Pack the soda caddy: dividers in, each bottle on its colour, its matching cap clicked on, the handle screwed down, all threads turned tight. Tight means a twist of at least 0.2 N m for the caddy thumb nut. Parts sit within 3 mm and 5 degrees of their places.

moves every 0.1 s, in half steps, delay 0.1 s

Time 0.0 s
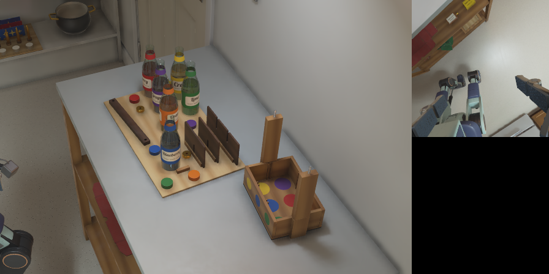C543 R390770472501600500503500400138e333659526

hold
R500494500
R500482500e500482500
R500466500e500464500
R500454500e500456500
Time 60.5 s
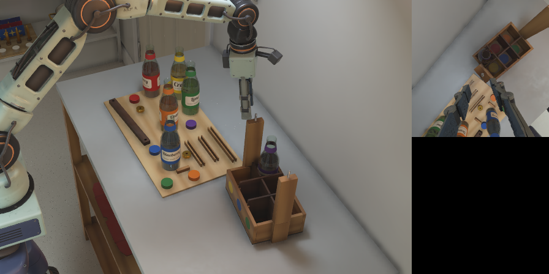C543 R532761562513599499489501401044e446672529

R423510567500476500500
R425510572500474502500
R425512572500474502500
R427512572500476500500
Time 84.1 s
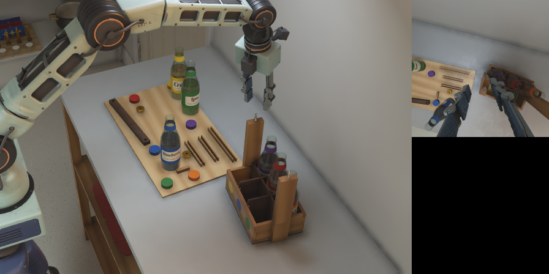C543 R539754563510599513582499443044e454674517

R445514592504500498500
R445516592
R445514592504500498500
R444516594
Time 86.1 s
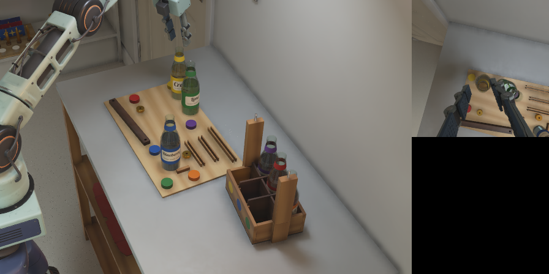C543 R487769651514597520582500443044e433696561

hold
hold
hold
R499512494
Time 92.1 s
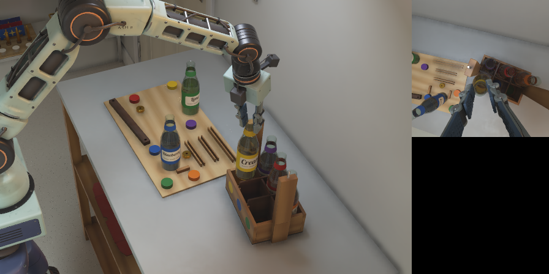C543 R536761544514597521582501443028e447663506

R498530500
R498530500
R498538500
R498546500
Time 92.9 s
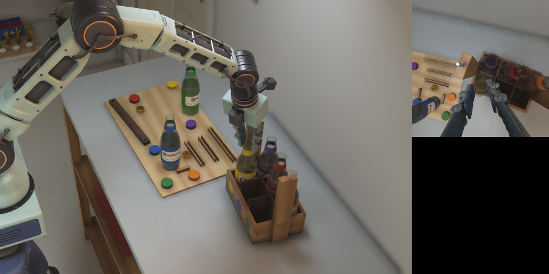C543 R536778544513597521582501443028e452668507

R500508498
R500506498
hold
hold
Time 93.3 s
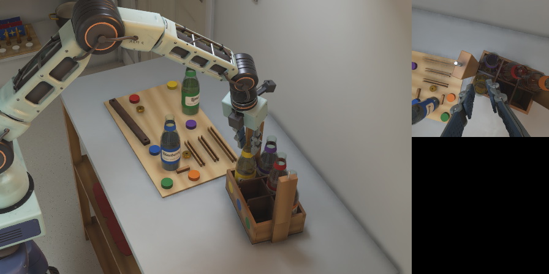C543 R536779544514597521582501443028e453669507

R500498500
hold
hold
hold
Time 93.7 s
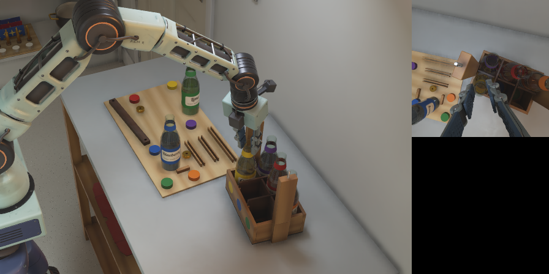C543 R536779544513597521582501443028e453669507

R500502500500500500517
hold
hold
R500500500
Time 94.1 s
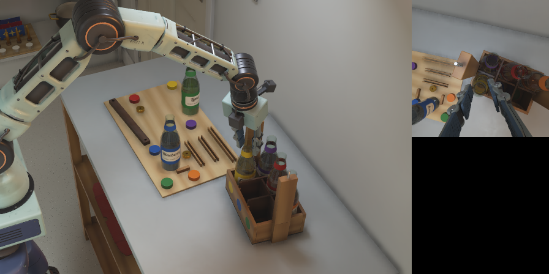C543 R536780544514597521582501443041e453669507

hold
hold
R500490500
R500466498
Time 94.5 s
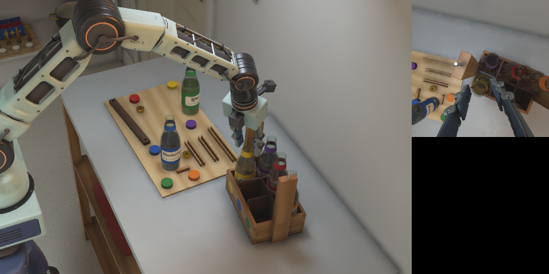C543 R536779544513597521582501443045e453669507

R494450501
R481456508
R465470522498502502500
R445480540
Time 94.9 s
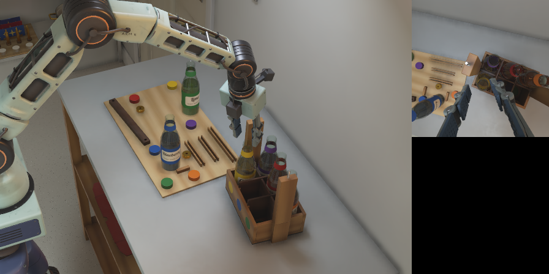C543 R533771545514597521582501443045e449665507

R435486557498502502500
R439494573496502502500
R451498589496500503500
R460502598
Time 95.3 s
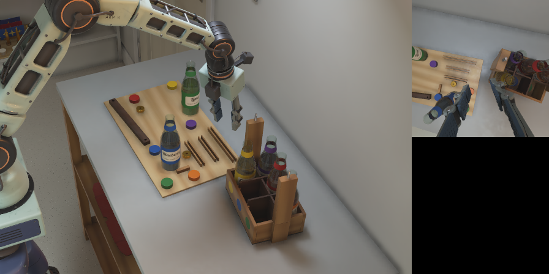C543 R520768559513598518581500441045e441660512

R466502597496500503500
R468500599
R468500599498498502500
R468500599498498502500
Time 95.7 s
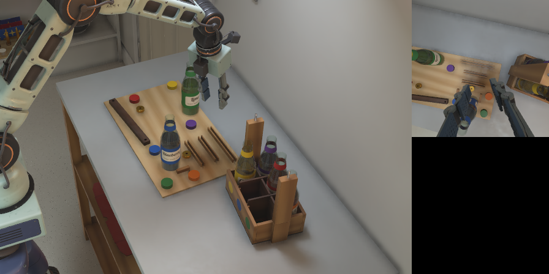C543 R513768580511598515581500442045e439663523

R470500599496498502500
R470502599
R468500599498500502500
R468500599498500504500
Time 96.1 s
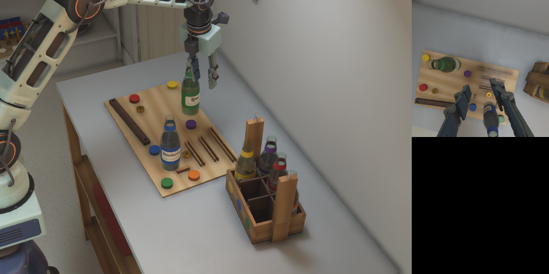C543 R506768602509599513582500442045e439670534

R470500599
R470502595
R474500583500498500500
R480500564
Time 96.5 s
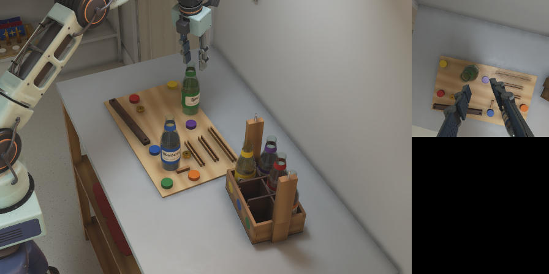C543 R499768623507599511582500443045e439681547

R489502541500500500500
R494504519
R499506506
hold
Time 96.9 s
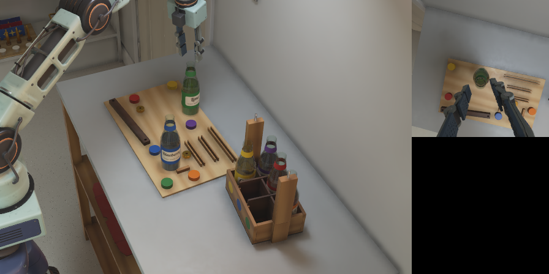C543 R496769630507599510582500443045e439690553

hold
hold
R500512500
R500528502
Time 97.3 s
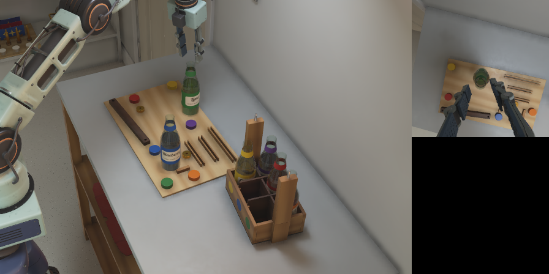C543 R496769630507599511582500443045e439690553

R500540502500500502500
R500542502
R502534500
R500522500
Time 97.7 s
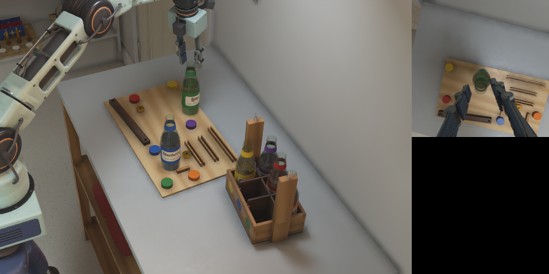C543 R496778631506599511582501443045e440692554

R500510500
R500504500
hold
hold
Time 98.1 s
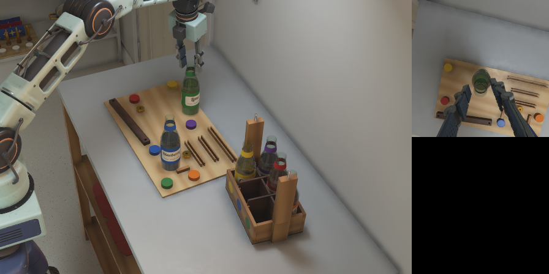C543 R496780631506599511582501443045e440693555

R500500500500500500460
R500500500500500500460
R500500500500500500460
R500500500500500500464
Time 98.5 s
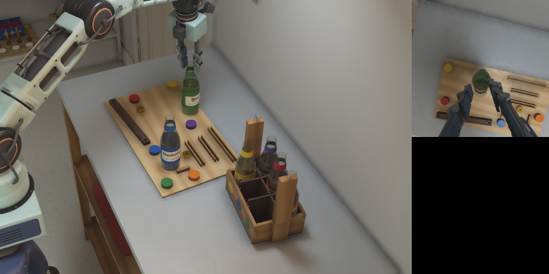C543 R496780631506599511582501443030e440693555

hold
hold
R500488498
R501468494500502500500
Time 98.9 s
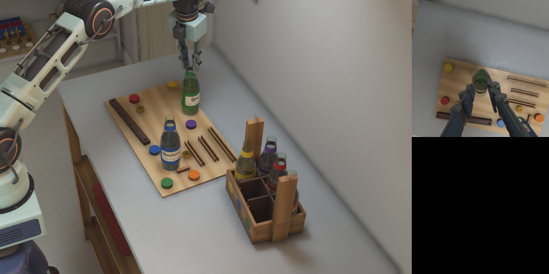C543 R496780631506599511582501443028e440693555

R505450476500508500500
R510448447500514500500
R516458419500520500500
R520466404500524500500
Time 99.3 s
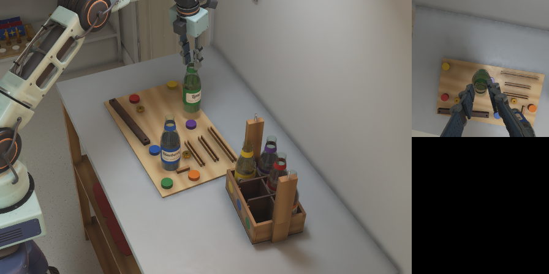C543 R498771623507599510578501437028e439686551

R519470395500526500500e480432451
R519474393498526500500e479442453
R519476392498526500500
R521478392498524502500
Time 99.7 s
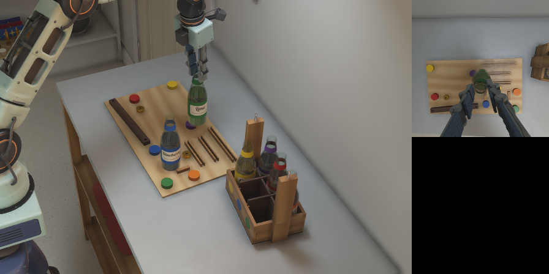C543 R502766600509599509564501423028e435671539

R521478392498524502500
R521478394498524500500
R521478392498526500500
R519478393500526500500
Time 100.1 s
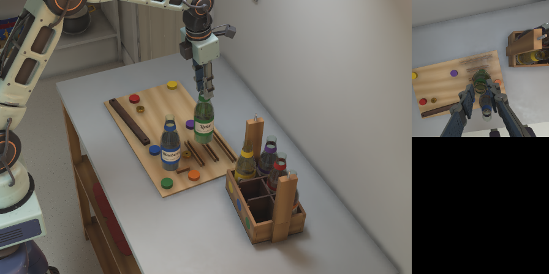C543 R507762577511599507549501413028e432661528

R521478392500526500500
R521478392498526502500
R525478394498524502500
R530480399498524500500
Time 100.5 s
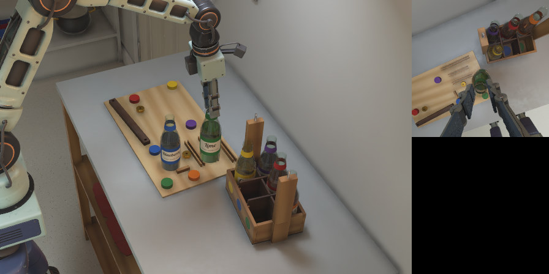C543 R512757553511599505531501405028e430656518

R538478400500526500500
R548480405500526500500
R563484409498526500500
R574490420498526500500
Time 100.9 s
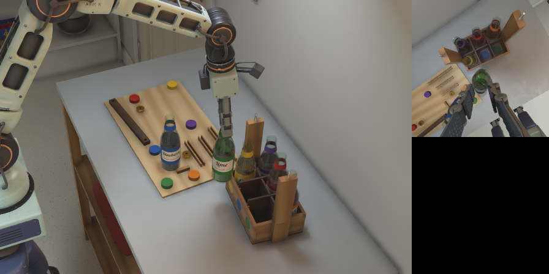C543 R522753532511599503512502401028e432655512

R581496429498526498500
R582502437498522498500
R573504448500516498500
R557508463500508498500
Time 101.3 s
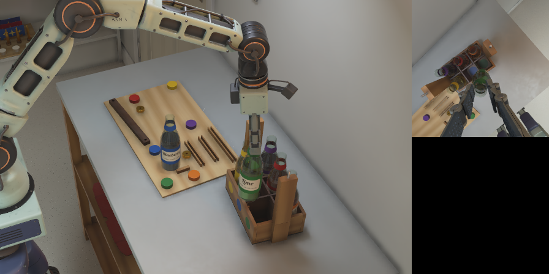C543 R539753517511599500494501400028e444662510

R535506476
R513504493
R500502500
R498500502
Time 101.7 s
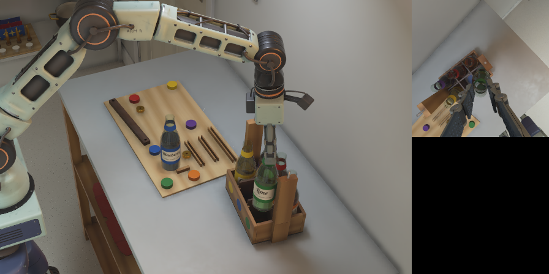C543 R546755513511599500492501400028e452668508

hold
hold
R498498500
hold
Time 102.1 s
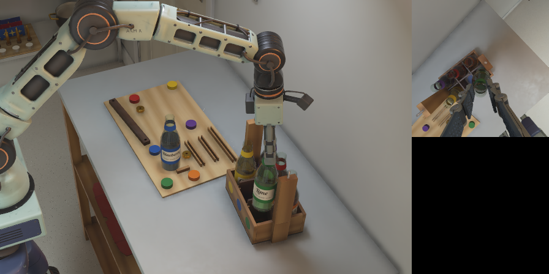C543 R545756513511599500492501400028e451668509

hold
R504498502
R508500503
R506506503
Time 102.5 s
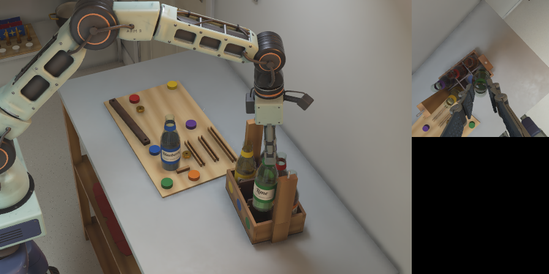C543 R546756513511599500492501400028e452668509

R502512500
R500520500
R500524500
R500526500
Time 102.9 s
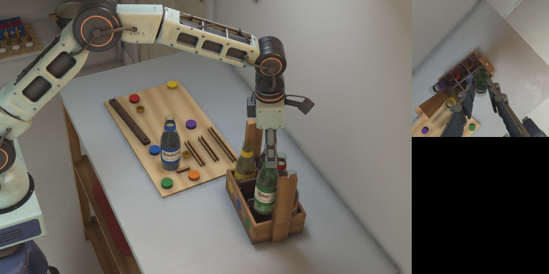C543 R547760513512599500492501400028e453669509

R498526500
R498528500
R498532500
R500540500e509512511
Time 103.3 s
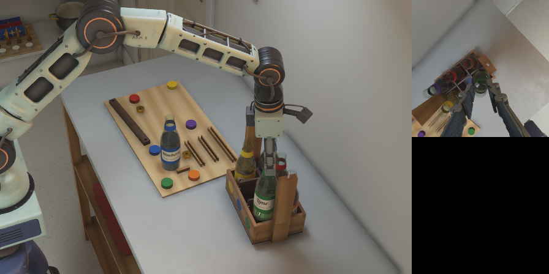C543 R547766513512599500492501400028e454671509

R500546500
R498544500
R498538500
R500524500
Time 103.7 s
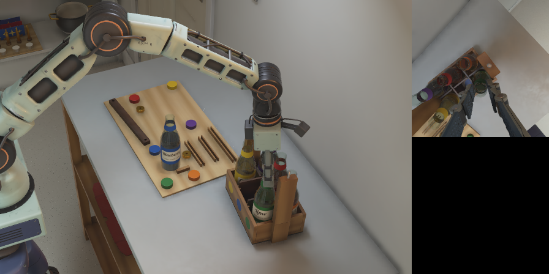C543 R546777513511599500492501400028e457674511

R500514500
R498508500
R498504500
hold
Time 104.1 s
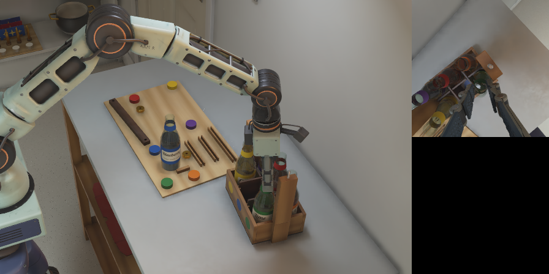C543 R547780513512599500492501400028e458675511

R500502500
hold
hold
R500498500
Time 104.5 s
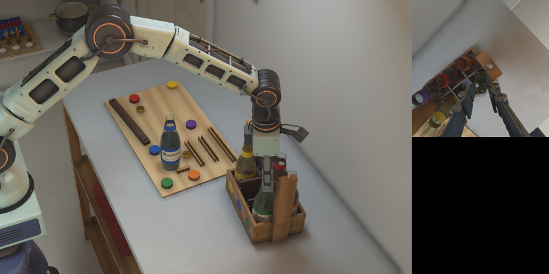C543 R547780513512599500492501400028e458675511

hold
hold
hold
hold
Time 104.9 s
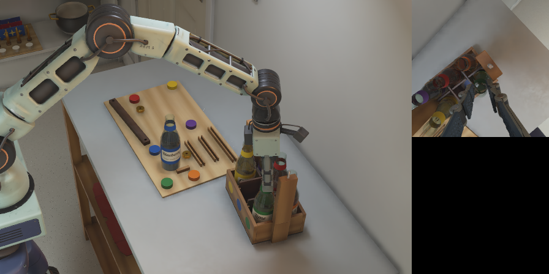C543 R547780513512599500492501400028e458675511

hold
hold
hold
R500500500500500500516
